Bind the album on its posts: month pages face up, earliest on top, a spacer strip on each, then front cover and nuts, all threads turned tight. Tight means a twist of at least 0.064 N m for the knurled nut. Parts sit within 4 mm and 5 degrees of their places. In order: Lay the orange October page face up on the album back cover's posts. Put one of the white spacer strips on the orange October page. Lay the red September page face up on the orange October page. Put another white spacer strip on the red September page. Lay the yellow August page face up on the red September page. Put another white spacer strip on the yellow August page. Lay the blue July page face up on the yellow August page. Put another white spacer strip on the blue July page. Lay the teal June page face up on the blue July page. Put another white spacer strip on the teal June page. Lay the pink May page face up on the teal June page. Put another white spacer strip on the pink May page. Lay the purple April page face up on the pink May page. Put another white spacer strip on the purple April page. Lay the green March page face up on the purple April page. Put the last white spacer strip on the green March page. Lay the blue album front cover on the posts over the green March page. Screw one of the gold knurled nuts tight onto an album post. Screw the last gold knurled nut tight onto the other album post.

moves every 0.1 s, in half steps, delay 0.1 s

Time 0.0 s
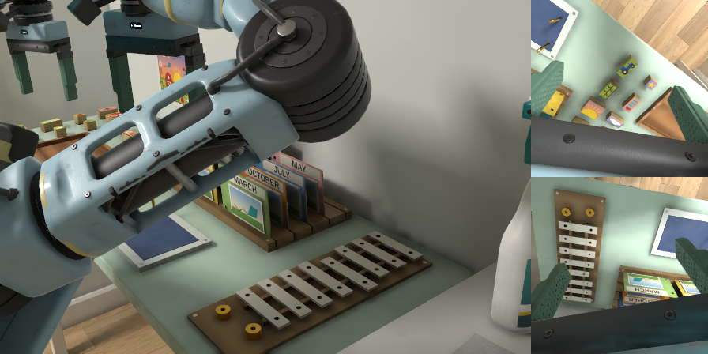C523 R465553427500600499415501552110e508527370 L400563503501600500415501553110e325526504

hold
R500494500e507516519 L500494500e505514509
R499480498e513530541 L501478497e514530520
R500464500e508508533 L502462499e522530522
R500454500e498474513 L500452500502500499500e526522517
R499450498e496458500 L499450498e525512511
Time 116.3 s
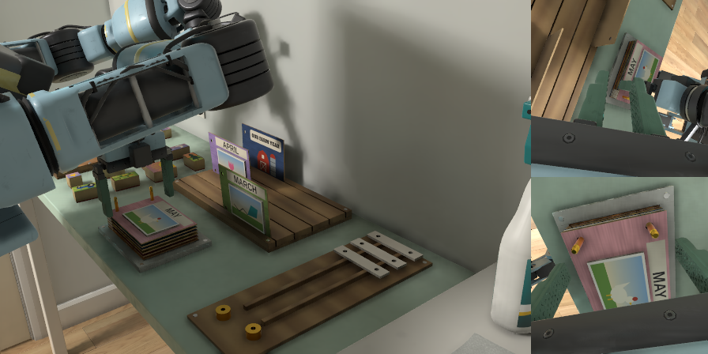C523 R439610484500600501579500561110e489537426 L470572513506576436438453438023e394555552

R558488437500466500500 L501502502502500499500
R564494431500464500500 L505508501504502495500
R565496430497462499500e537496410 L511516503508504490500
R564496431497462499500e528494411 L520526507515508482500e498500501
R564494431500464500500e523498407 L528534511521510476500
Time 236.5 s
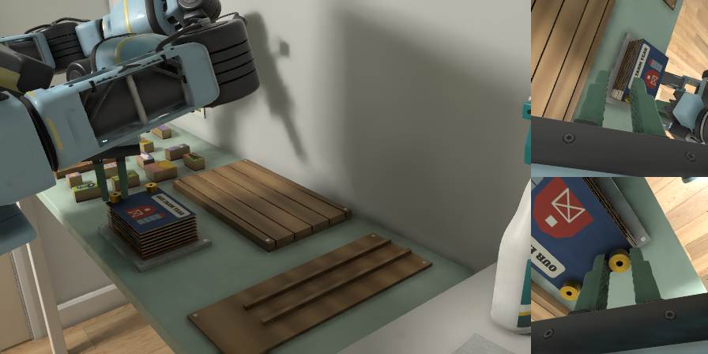C523 R428608485500600500403500477023e484538433 L470572513507577436438453437023e393552553

hold
R500500500500500500496
hold
R500500500500508500500
R500500500500550500500
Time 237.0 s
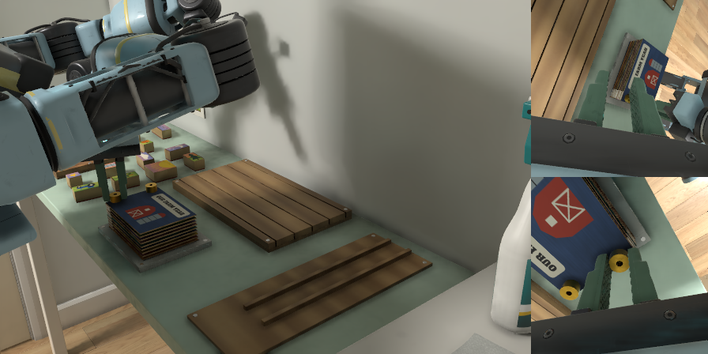C523 R428608485500600500402500478019e484538433 L470572513507577436438453437023e393552553

R500500500500594500500
R500502500500612500500
R500502500501616502506e497486499 Le498500501
R500502500501618502500
R500502500500616500500
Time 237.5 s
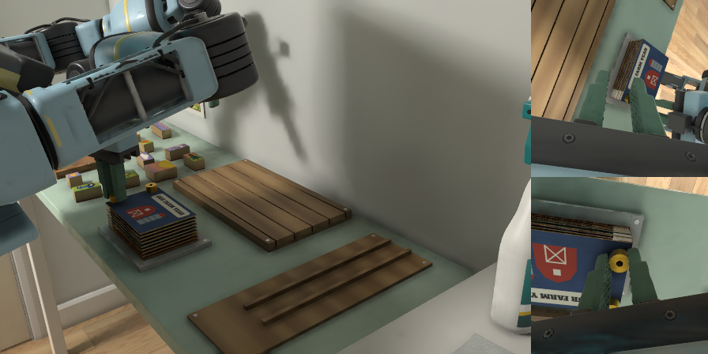C523 R428608485500600500423500564019e483536433 L470573513507577436438453437023e393552553

R500502500500616500500e497484499
R500502500501616502500
R500502500501616502500
R500502500501616502500e494486501
R500502500501618502500
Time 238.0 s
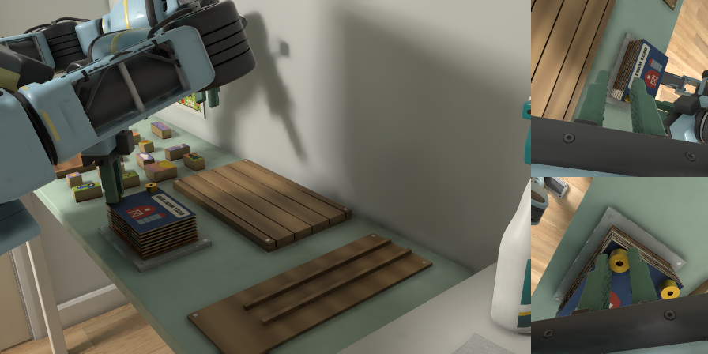C523 R428608485500600500522500597019e482533433 L471572513507577436438453437023e393551553

R500502500500618500500e495478499
R500502500498618501500
R500502500499616503500
R499502498501616502500e489478502
R499500498500618500500
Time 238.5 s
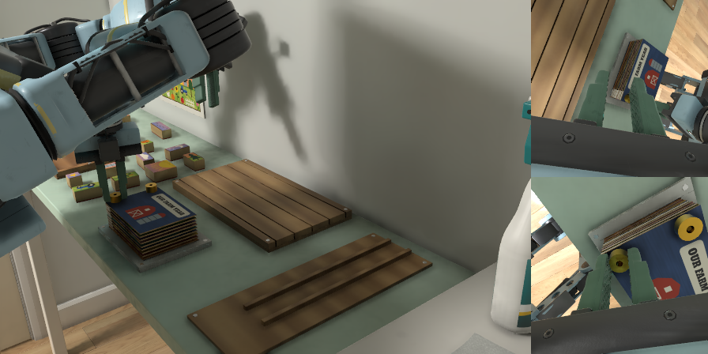C523 R428608485500600500597500523019e481528433 L470572513507577436438453437023e393552553

R499500498498616501500
R500500500500614500500
R500500500500616500500e483472503
R500500500501616502500
R498500501501618502500
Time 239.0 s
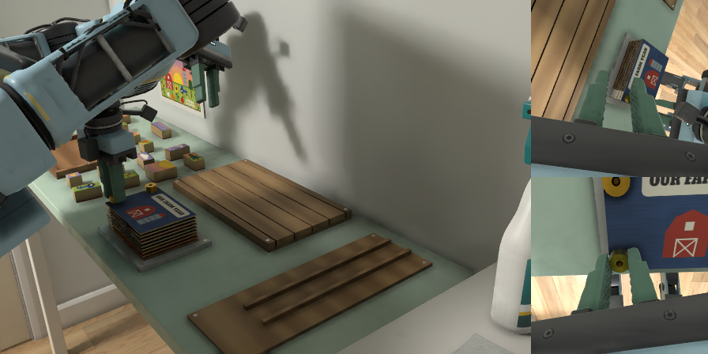C523 R428608485500600500564500423019e477521434 L471572513507577436438453437023e393552553

R498500501499618503500e479472503
R498500501499616503500
R500500500500608500500
R500500500500568500500
R500500500500524500500
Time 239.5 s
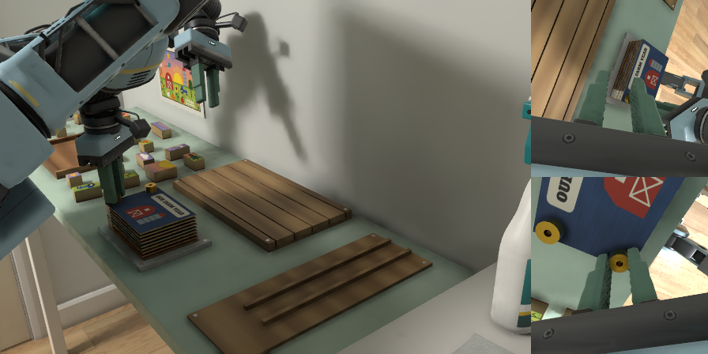C523 R428608484500600500467500406019e471513434 L470572513507577436438453437023e393552553

hold
hold
R500500500500450500510
R500500500500402500508
R500500500500384500500
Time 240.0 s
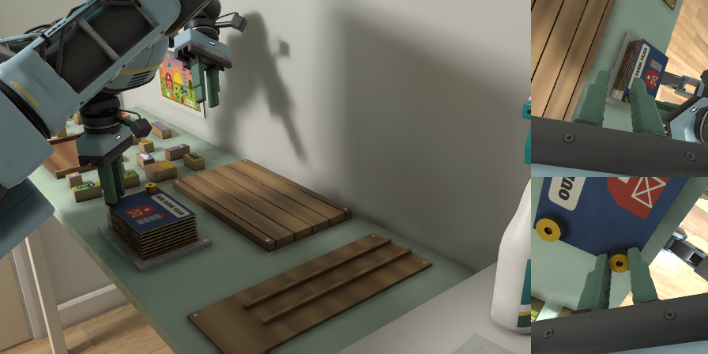C523 R428608484500600500487500401027e472513434 L470572513507577436438453437023e393552553

R501500502502384499500
R498500501502384499500e515522498
R500500500500384500500
R500500500499382498500
R500500500499384498500
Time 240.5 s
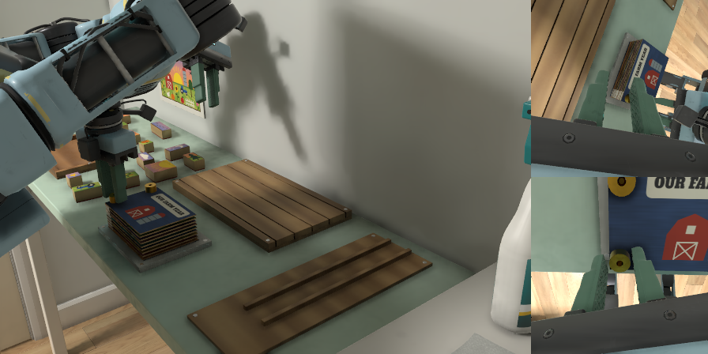C523 R428608485500600500583500444027e477521434 L470572513507577436438453437023e393552553

R500500500500382500500
R500500500500384500500e511522498
R502500499502384499500
R500500500502382499500
R500500500500382500500e506514499
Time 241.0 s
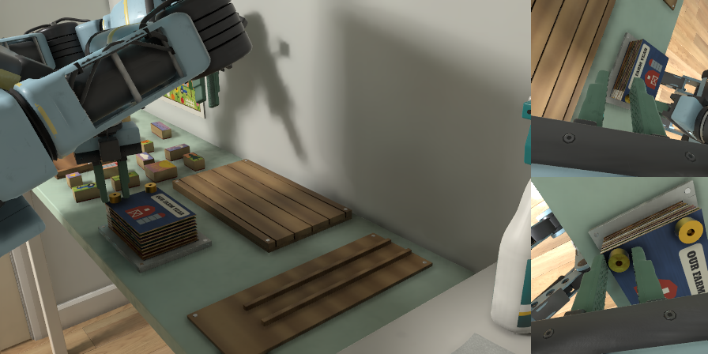C523 R428608485500600500587500549027e481528433 L470572513507577436438453437023e393552553

R500502500500384500500
R500500500500382500500
R500500500499382498500
R500500500499386498500e503510501
R500500500500384500500
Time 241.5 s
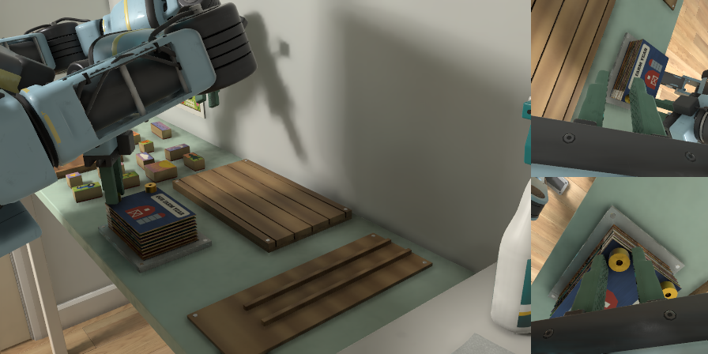C523 R428608484500600499494501600027e483533433 L471572513507577436438453437023e393552553

R500500500500384500500
R500502500500382500500
R500500500502382499500e500506500
R500500500502384499500
R500500500500384500500
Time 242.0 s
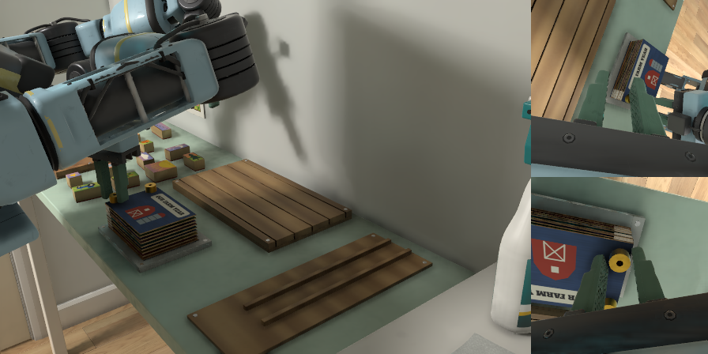C523 R428608485500600500408500540027e483537433 L471573514507577436438453437023e393552553

R500500500499392498500
R500500500499432498500
R500500500500476500500
R500500500
hold
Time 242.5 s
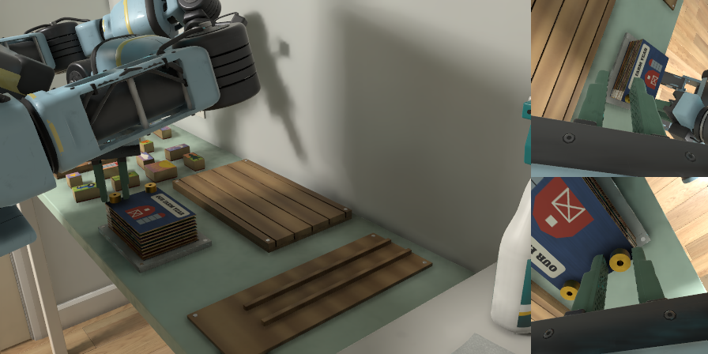C523 R428608485500600500403500477027e484539433 L470572514507577436438453437023e393552553

R500500500500500500496
hold
R500500500500500500496
R500500500500500500496
R500500500500500500496
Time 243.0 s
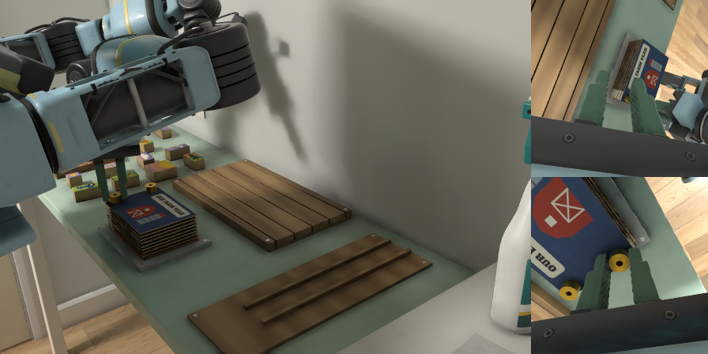C523 R428608485500600500403500477020e484539433 L470572513507577436438453437023e393552553

hold
R500500500500510500500
R500500500500550500500
R500502500500592500500e497488502
R500502500500612500500
R500502500500616500500
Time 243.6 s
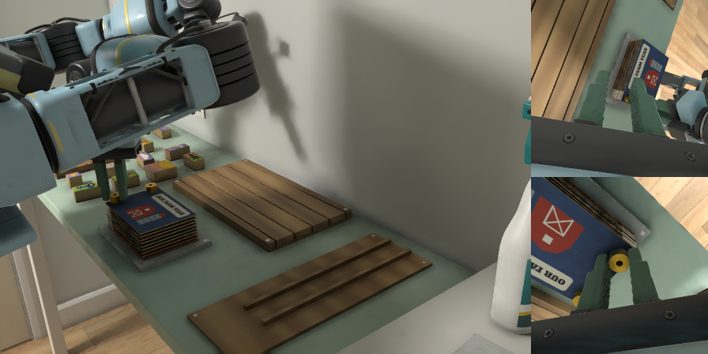C523 R428608485500600500401500514020e484538433 L471573513507577436438453437023e393552553

R500502500499618503500e497486499
R500502500501616502500
R500502500500616500500
R500502500500616500500
R500502500501618502500e494484501
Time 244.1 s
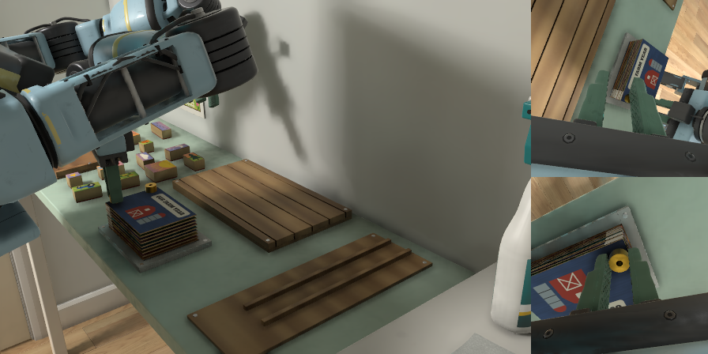C523 R428608485500600500468500595020e483534433 L470572513507577436438453437023e393552553

R500502500501616502500
R500502500500618500500
R500502500500616500500
R500502500501616502500e493478500
R500502500501618502500
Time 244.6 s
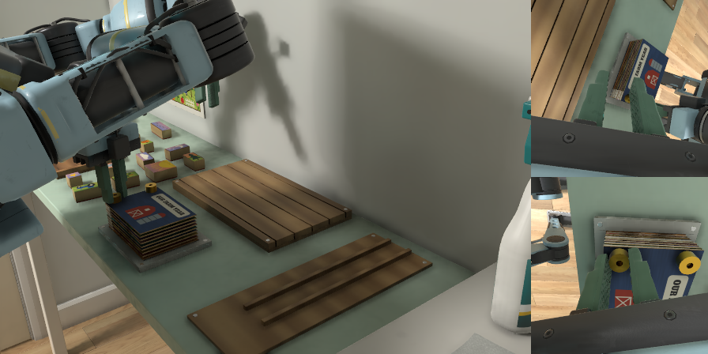C523 R428608485500600500570500571020e482531433 L470572513507577436438453437023e393552553

R500502500498618501500
R500502500498616501500
R500502500500616500500e486476504
R500502500500616500500
R500502500500618500500
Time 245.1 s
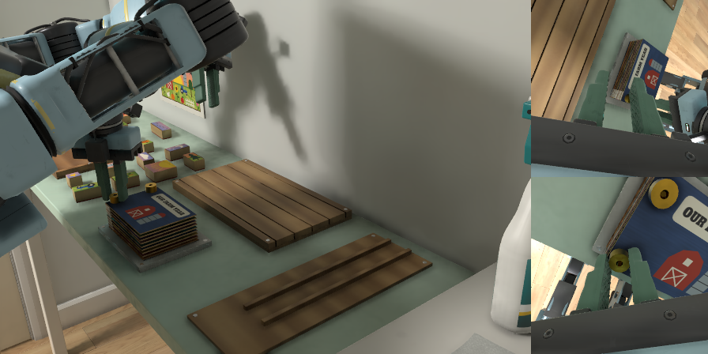C523 R428608485500600500595500469020e479525434 L471572513507577436438453437023e393552553

R500500500501618502500e487476501
R498500501501618502500
R498500501500616500500e479470503
R498500501500616500500
R500500500501608502500
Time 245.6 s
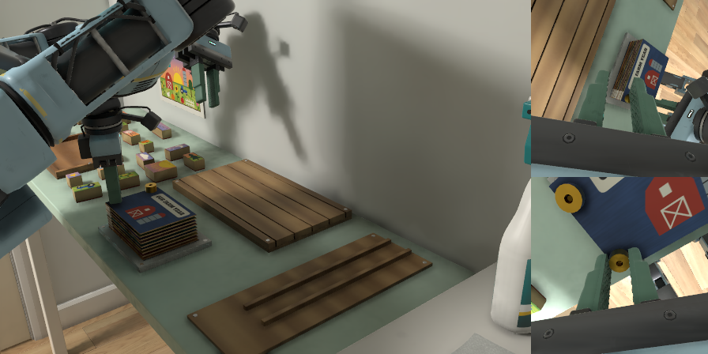C523 R428608485500600500502500400020e473516434 L471573513507577436438453437023e393552553

R500500500501568502500
hold
hold
R498500501500500500500
hold
R500500500500492500510
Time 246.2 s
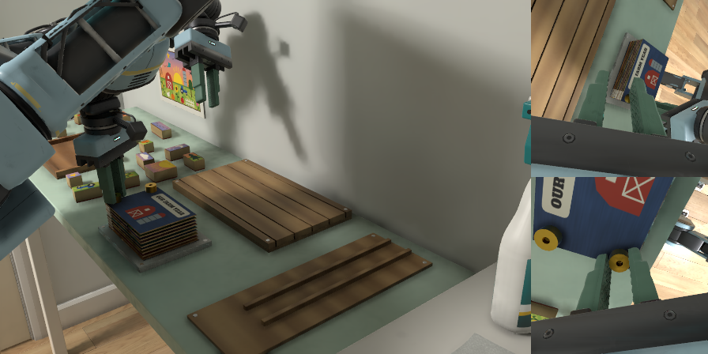C523 R428608485500600500462500407020e472514434 L471572513507577436438453437023e393552553

R500500500500450500507e507510500
R500500500500406500500
R500500500500388500500
R500502500499386498500
R500500500501384497500
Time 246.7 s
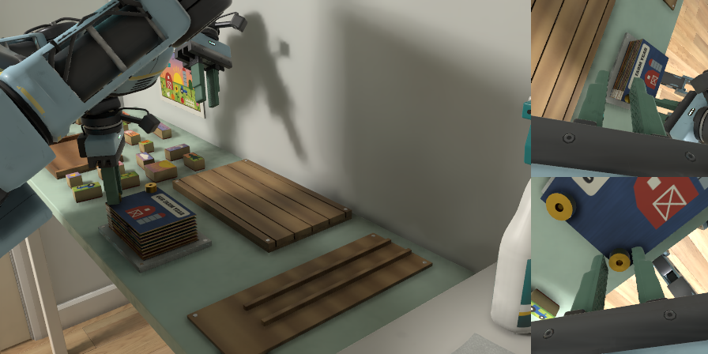C523 R428608484500600500520500402027e475518434 L470572513507577436438453437023e393552553

R500500500502382499500
R500500500500382500500e512520497
R500500500500384500500
R500500500500384500500
R500500500499382498500
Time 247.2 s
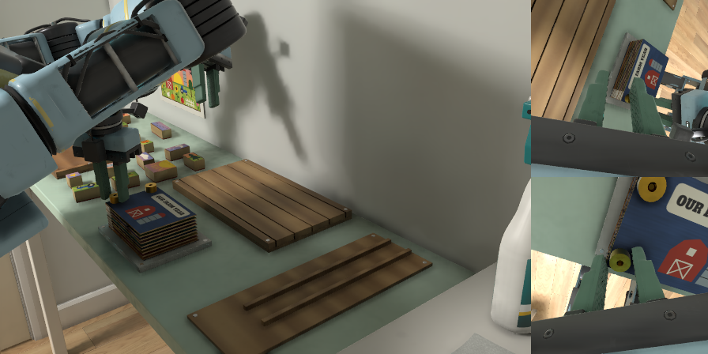C523 R428608485500600500596500474027e479525434 L471572513507577436438453437023e393552553

R500500500501382497500
R500500500502384499500e508516498
R500502500500384500500
R500502500500384500500
R500500500500384500500e504514500
